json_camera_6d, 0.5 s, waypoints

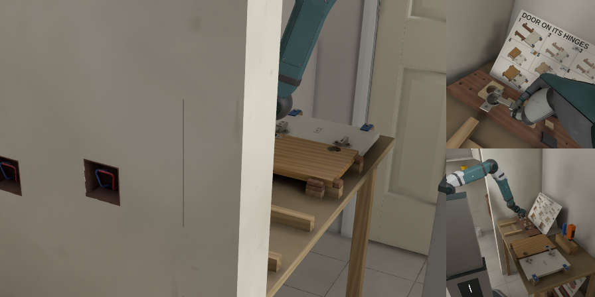R -36 82 1579, -17 98 14, -89 -21 41, 4, tips 15 33 124, 16 59 126, 6 44 64. Base. Camera 825, 2 -91 -41
{"arm": {"position": [-0.036, 0.082, 1.579], "rotation": [-0.433, 0.058, -0.900, -0.886, -0.213, 0.413], "gripper": 0.004, "thumb": [0.015, 0.033, 0.124], "index": [0.016, 0.059, 0.126], "middle": [0.006, 0.044, 0.064]}, "base": [0.000, 0.000, 0.000]}

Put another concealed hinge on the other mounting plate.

{"arm": {"position": [0.066, 0.077, 1.589], "rotation": [-0.441, 0.094, -0.892, -0.886, -0.207, 0.416], "gripper": 0.000, "thumb": [0.017, 0.050, 0.118], "index": [0.019, 0.039, 0.119], "middle": [0.006, 0.044, 0.063]}, "base": [0.000, 0.000, 0.000]}
